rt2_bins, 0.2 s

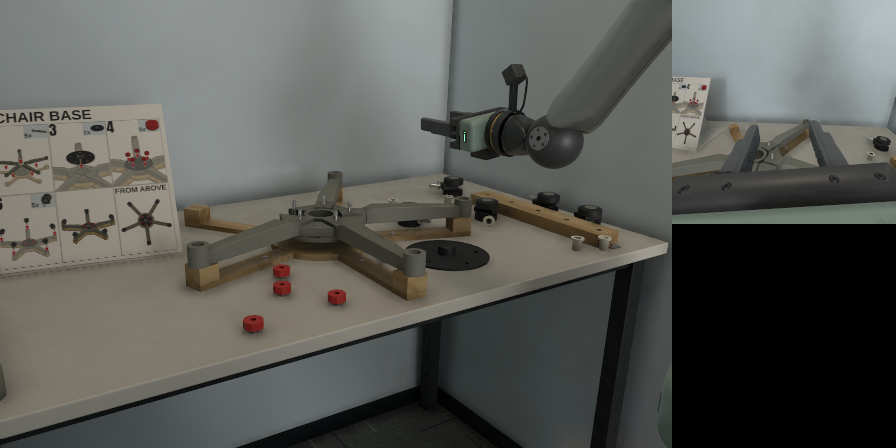R 542 -21 266, 94 -35 0, -35 -93 9, 56. Camera 75 974 427, 54 -79 -30, -82 -57 1

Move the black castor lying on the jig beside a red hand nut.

0 135 127 124 122 143 130 126
